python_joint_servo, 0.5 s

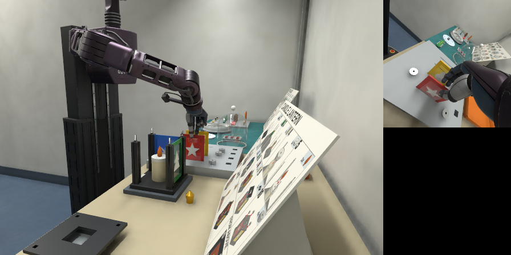R joints 81 33 -103 79 124 -55 -75, 491 -50 96, 0 0 -100, -25 97 0, 16, tips 12 25 105, 20 54 106, 5 54 105, -9 33 56, -18 33 50. Torso joints 730. Base. Camera 920 -757 287, -51 83 -20, 85 53 2
arm.servo_j([1.415, 0.568, -1.803, 1.379, 2.161, -0.958, -1.303])
arm.gripper.move(0.016)
arm.move_thumb(0.012, 0.025, 0.105)
arm.move_index(0.020, 0.054, 0.106)
arm.move_middle(0.005, 0.054, 0.105)
arm.move_ring(-0.009, 0.033, 0.056)
arm.move_little(-0.018, 0.033, 0.050)
torso.move(0.730)
base.move(0.000, 0.000, 0.000)

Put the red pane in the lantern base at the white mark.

arm.servo_j([1.382, 0.554, -1.800, 1.350, 2.149, -0.949, -1.324])
arm.move_thumb(0.012, 0.024, 0.105)
arm.move_middle(0.005, 0.054, 0.106)
arm.move_ring(-0.009, 0.034, 0.055)
